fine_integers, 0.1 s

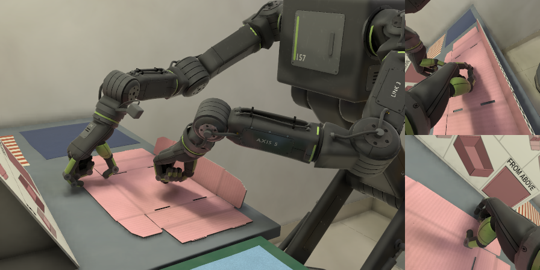R 660 -88 14, -13 1 -99, 99 1 -13, 28, tips 17 17 107, 16 76 108, 6 44 74, -10 40 66, -21 39 60. L 510 29 9, 0 -3 -100, -19 98 -3, 0, tips 33 -78 94, 29 -110 122, 5 -40 64, -10 -37 58, -22 -38 55. Base. Camera 981 828 438, -53 -79 -31, -84 54 3
66012,-8792,1366,-21368,-21609,1274,2798,1652,1703,10653,1628,7633,10778,633,4368,7438,-986,4015,6610,-2136,3898,5995,50991,2912,857,2954,-31266,491,0,3308,-7831,9433,2898,-11000,12157,540,-4018,6389,-1005,-3743,5834,-2210,-3753,5476,0,0,0

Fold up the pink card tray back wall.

66062,-8829,743,-21391,-21615,1247,2792,1661,1707,10650,1642,7568,10691,634,4396,7418,-1062,4014,6586,-2099,3968,5962,50990,3036,333,2997,-31267,124,0,3350,-7898,9485,2724,-10737,12267,539,-4020,6379,-1011,-3752,5824,-2138,-3755,5509,-7,10,3
